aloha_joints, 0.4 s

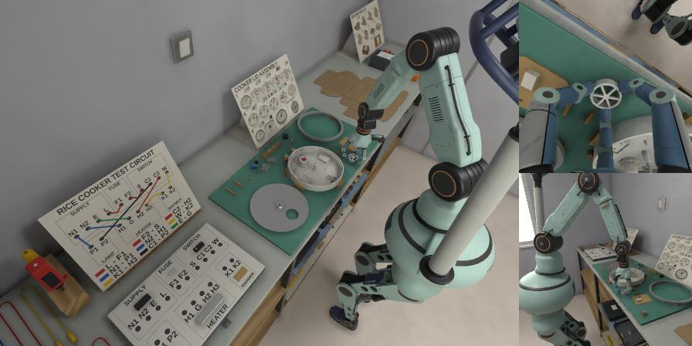R joints 30 32 123 11 19 -131, 331 -205 32, 0 0 -100, -1 100 0, 37, tips 0 -26 146, 24 13 146, -23 13 146. Torso joints 283. Base. Camera 99 831 967, 39 -54 -74, -79 -62 4
[0.520, 0.558, 2.145, 0.187, 0.332, -2.278, 0.26, 0.000, -0.026, 0.146, 0.024, 0.013, 0.146, -0.023, 0.013, 0.146, 0.283, 0.000, 0.000, 0.000]

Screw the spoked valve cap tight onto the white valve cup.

[0.485, 0.446, 2.139, 0.133, 0.443, -2.279, 0.16, 0.000, -0.016, 0.142, 0.011, 0.007, 0.141, -0.011, 0.007, 0.141, 0.283, 0.000, 0.000, 0.000]
